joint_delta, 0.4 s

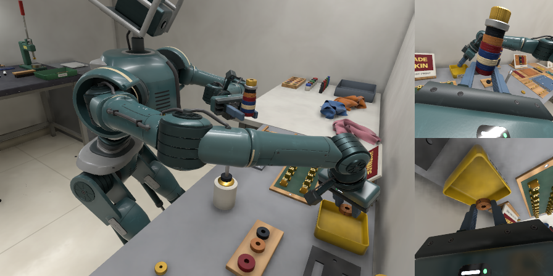R joints 98 38 -106 62 -65 56 -28, 661 -231 73, 35 37 -86, -71 70 1, 32. L joints 72 29 -82 136 -5 -55 -102, 393 -91 220, 64 -77 1, -77 -64 1, 35. Torso joints 277. Base. Camera 412 -758 478, -17 87 -46, 98 22 5

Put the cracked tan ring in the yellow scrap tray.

R456504499494494468480468 L500500500500499500500465 B500500500
